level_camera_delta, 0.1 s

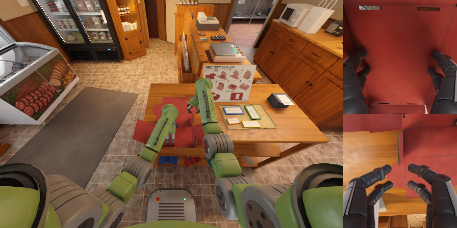R 162 626 531, -3 98 18, -100 -4 2, 29, tips 18 -23 146, 18 23 146, -18 23 146, -18 -23 146. L -6 721 382, 1 100 0, 2 0 100, 120, tips 18 68 146, 18 -68 146, -18 -68 147, -18 67 147. Base. Head 0 52. Camera 1596, 0 78 62, 100 0 0

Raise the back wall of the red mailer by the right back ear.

R492507510499500496501t500500500i500500500m500500500r500500500 L498511498500500501485t500500500i500508503m500501500r500499500 B500500500
